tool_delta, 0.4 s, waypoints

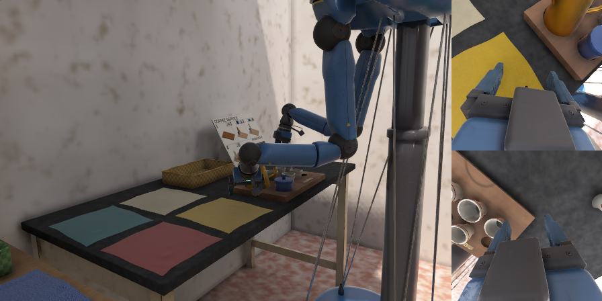R 252 359 1748, -26 96 -7, -23 1 97, 72. L 58 390 1267, -6 74 67, 100 0 9, 94. Base. Camera 1255, -1 18 98, 100 3 0

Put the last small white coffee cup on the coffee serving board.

R503589502499500500505 L500500500 B500500500
